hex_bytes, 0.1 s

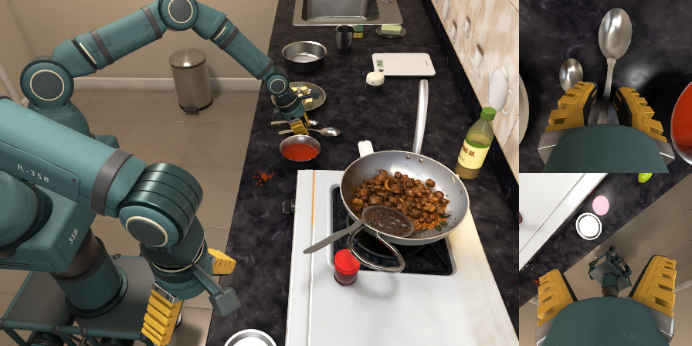R -121 507 290, 0 100 0, -60 0 -80, 87. L 92 818 1065, 42 91 -7, -15 0 -99, 27. Camera 836, -4 68 73, 100 6 0

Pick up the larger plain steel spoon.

80080080080080080000A800800800800800800FFF
